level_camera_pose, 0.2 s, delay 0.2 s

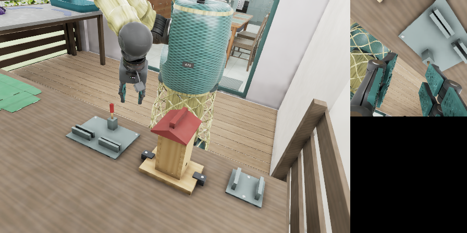R -102 383 666, -9 93 37, -99 -6 -10, 45. Camera 1413, 7 56 82, 99 -12 0
R474596416491593537401494490045

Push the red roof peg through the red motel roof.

R457607431481584550406499466045
